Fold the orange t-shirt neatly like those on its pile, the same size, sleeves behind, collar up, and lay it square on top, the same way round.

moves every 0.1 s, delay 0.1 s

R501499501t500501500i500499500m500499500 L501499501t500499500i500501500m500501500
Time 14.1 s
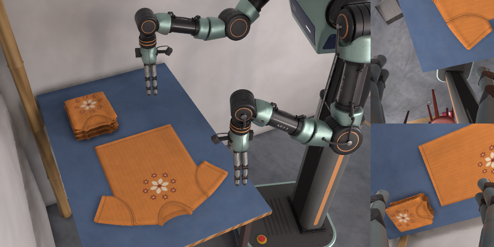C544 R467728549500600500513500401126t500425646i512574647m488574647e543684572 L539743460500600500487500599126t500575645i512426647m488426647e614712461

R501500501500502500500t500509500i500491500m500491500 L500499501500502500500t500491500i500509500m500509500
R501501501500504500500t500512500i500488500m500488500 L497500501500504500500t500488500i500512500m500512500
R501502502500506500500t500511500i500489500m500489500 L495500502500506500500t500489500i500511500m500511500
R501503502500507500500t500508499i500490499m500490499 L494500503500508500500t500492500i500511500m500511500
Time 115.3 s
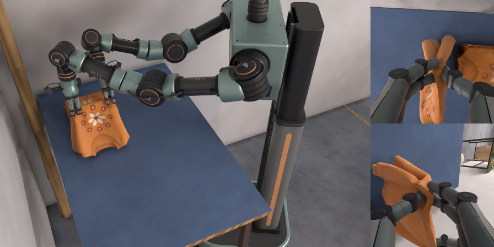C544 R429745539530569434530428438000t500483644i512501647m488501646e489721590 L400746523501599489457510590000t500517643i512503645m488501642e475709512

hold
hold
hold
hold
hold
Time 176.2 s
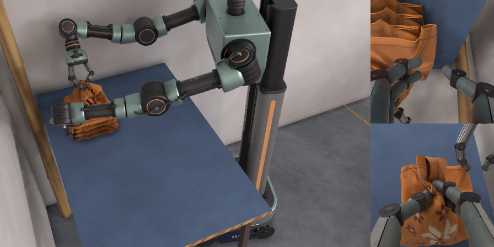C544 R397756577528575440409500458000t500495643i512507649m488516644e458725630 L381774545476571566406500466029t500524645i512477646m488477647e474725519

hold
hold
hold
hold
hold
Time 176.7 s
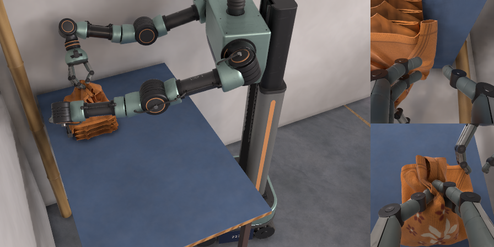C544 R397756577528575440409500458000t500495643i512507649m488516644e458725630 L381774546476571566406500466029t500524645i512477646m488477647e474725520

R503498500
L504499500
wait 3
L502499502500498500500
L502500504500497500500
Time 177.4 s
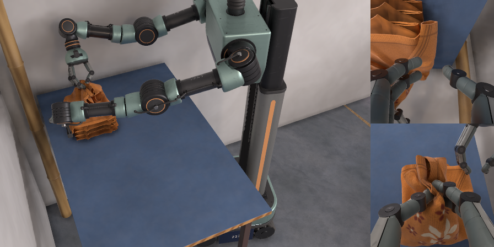C544 R397756577528575440409500458000t500495643i512507649m488516644e458725630 L381775546475571566406500465029t500524645i512477646m488477647e474726520

L502501506499495500500
L503501507499494500500
L503501507500494500500
L502501506500494500500
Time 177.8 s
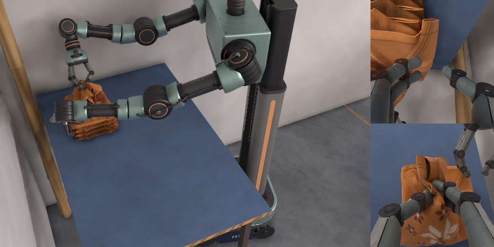C544 R397756577528575440409500458000t500495643i512507649m488516644e458725630 L380776548471571564409500459029t500524645i512477646m488477647e477735522

L501501506500494500500
L502501505499495500500
L502500503
L502499501500499500500
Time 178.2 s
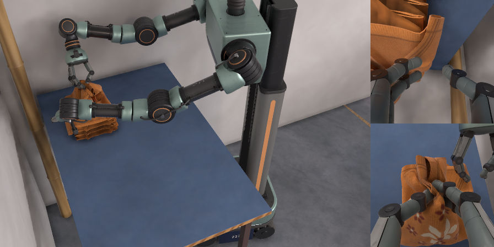C544 R397756577528575440409500458000t500495643i512507649m488516644e458725630 L380776550466572561412500452029t500524645i512477646m488477647e480740524

hold
hold
hold
L502500500
L502502500
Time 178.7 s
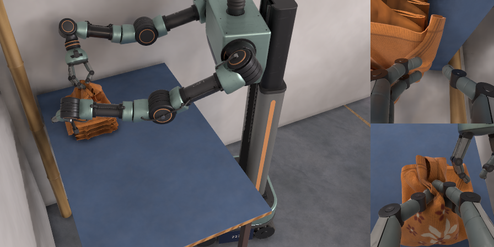C544 R397756577528575440409500458000t500495643i512507649m488516644e458725630 L380777550466572561413500451029t500524645i512477646m488477647e480740524

L502503500
L502502501
L501502501
L501502501
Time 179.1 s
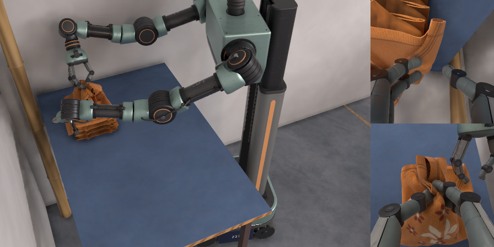C544 R397756577528575440409500458000t500495643i512507649m488516644e458725630 L380778550466572561413500451029t500524645i512477646m488477647e480740524

L502502500
L502502500
L502503500
L502499500i500500501
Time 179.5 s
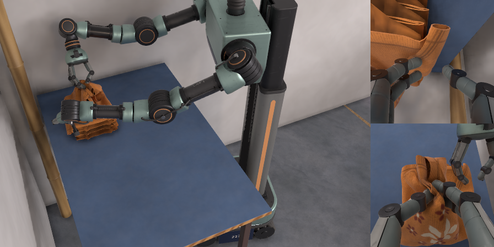C544 R397756577528575440409500458000t500495643i512507649m488516644e458725630 L380779550466572561413500451029t500524645i512477646m488477647e480740524

hold
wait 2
Li500499500
hold
hold
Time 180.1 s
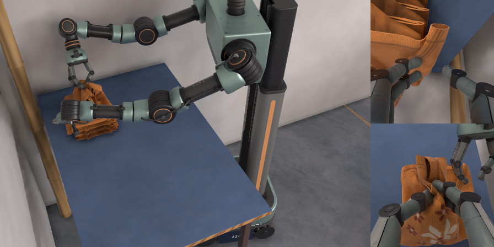C544 R397756577528575440409500458000t500495643i512507649m488516644e458725630 L380779550466572561413500451029t500524645i512477646m488477647e480740524

L503499500
L504498501
L506498502i500499501
L507498503
L508499504
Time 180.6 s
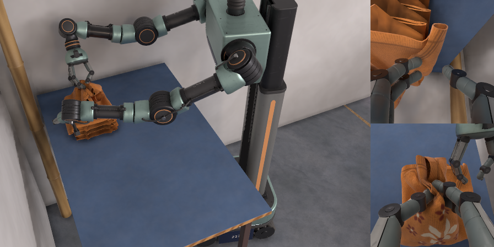C544 R397756577528575440409500458000t500495643i512507649m488516644e458725630 L381779551466572561413500451029t500524645i512477647m488477647e481742524

L509499504
L509499505
L509499505
L509499506i500498500
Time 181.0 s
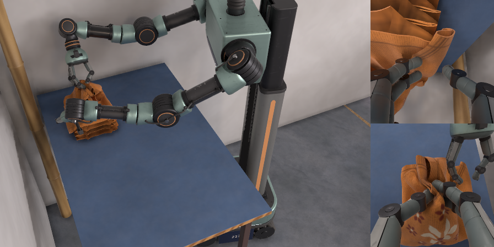C544 R397756577528575440409500458000t500495643i512507649m488516644e458725630 L384779552466572561413500451029t500524645i512478647m488477647e484747526

L508499505
hold
hold
hold
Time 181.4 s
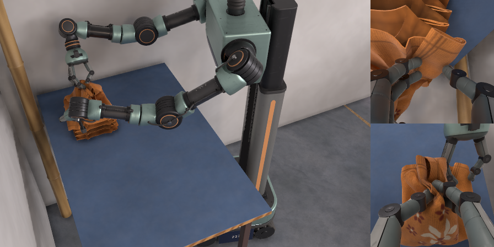C544 R397756577528575440409500458000t500495643i512507649m488516644e458725630 L386779554466572561413500451029t500524645i512477647m488477647e485749527

hold
L502499501
hold
L503499502
L505499502
L507499503
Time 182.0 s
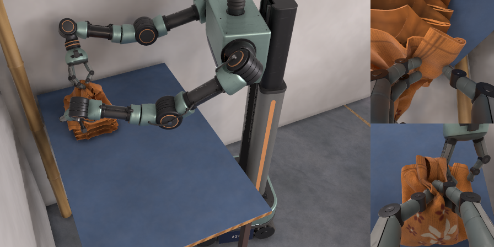C544 R397756577528575440409500458000t500495643i512507649m488516644e458725630 L387779554466572561413500451029t500524645i512477647m488477647e486750527

L507499503
L507499504
L508499504
L507499503
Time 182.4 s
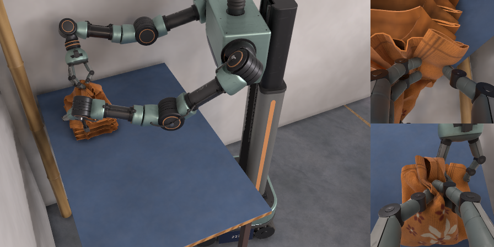C544 R397756577528575440409500458000t500495643i512507649m488516644e458725630 L390779555466572561413500451029t500524645i512477647m488477647e488753528

L506499503
hold
L503499501
hold
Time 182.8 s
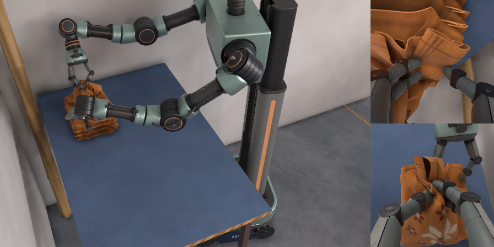C544 R397756577528575440409500458000t500495643i512507649m488516644e458725630 L391779556466572561413500451029t500524645i512477647m488477647e489754529

hold
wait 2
L500499500
hold
hold
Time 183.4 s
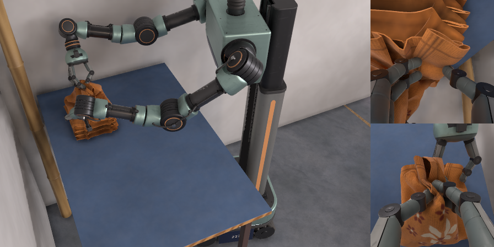C544 R397756577528575440409500458000t500495643i512507649m488516644e458725630 L391779556466572561413500451029t500524645i512477647m488477647e488754529

Li500499500
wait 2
L502494500
L502489499
L502488497
L503491495i500501500
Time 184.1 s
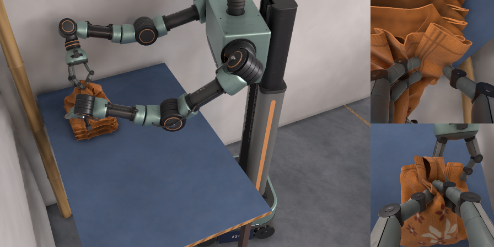C544 R397756577528575440409500458000t500495643i512507649m488516644e458725630 L391776556466572561413500451030t500524645i512476647m488477647e488753528

L505493490
L506494485
L507495481
L508496480
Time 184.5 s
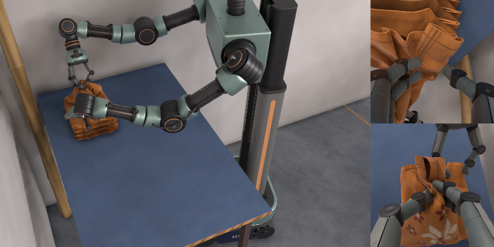C544 R397756577528575440409500458000t500495643i512507649m488516644e458725630 L393774551466572561413500451029t500524645i512477647m488477647e489754525

L509498481
L510499483
L512499483501501500500
L513500483
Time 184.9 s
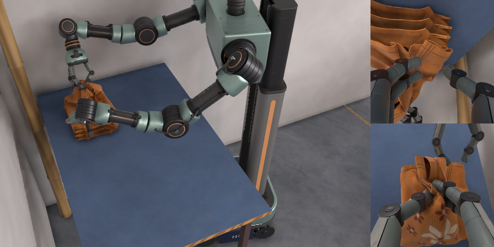C544 R397756577528575440409500458000t500495643i512507649m488516644e458725630 L397774542466572561412500452029t500524645i512477647m488477647e492756519

L513500485501501501500
L514501486502501501500
L514501486502501501500
L514501487502501501500
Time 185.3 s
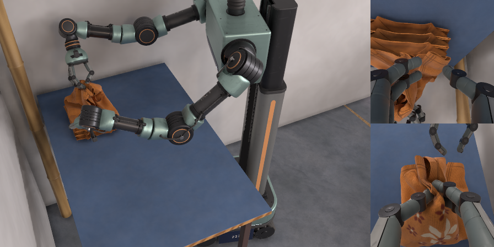C544 R397756577528575440409500458000t500495643i512507649m488516644e458725630 L401774537466570563412500453029t500524645i512477647m488477647e496759513

L514502488502501501500
L513502490502502501500
L512502492
L510501494501501501500
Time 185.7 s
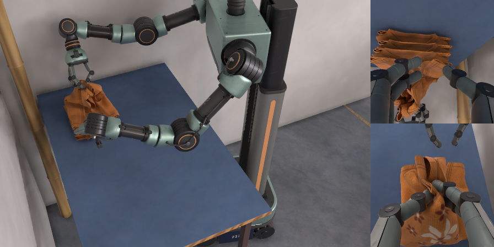C544 R397756577528575440409500458000t500495643i512507649m488516644e458725630 L407775532466568565411500454029t500524645i512477647m488477647e501761509

L506501497
hold
hold
hold
